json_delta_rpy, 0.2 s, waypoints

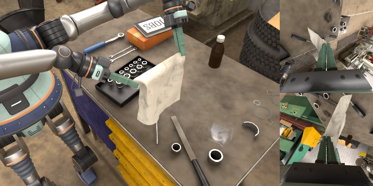R 421 313 1132, 51 67 -54, -86 34 -39, 2. L 417 538 1132, 57 -23 -79, 82 8 57, 2. Camera 843 4 1651, -53 42 -73, 65 76 -4

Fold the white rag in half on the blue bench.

{"right": {"position": {"x": -5.4, "y": -4.9, "z": -2.7}, "rotation": {"roll": -2.1, "pitch": -2.0, "yaw": 0.6}, "grip": 0.00}, "left": {"position": {"x": -11.1, "y": -5.2, "z": -1.8}, "rotation": {"roll": 1.5, "pitch": 2.2, "yaw": 1.6}, "grip": 0.03}}
